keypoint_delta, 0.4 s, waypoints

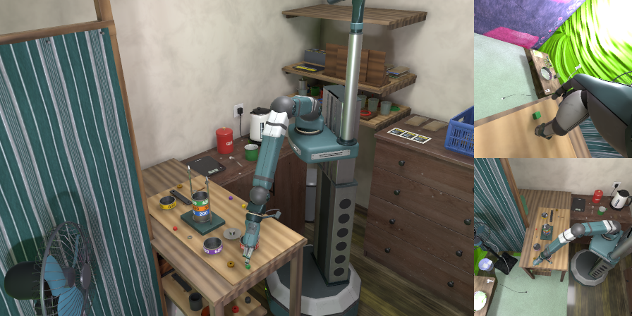R -3 1042 1178, -14 99 4, -30 0 -95, 44, tips 15 5 125, 15 84 126, 6 44 74. Base. Camera 1116, -2 46 89, 100 5 0

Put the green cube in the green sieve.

R492508502507501479514501519t500515500i500489500m500500500 B500500500
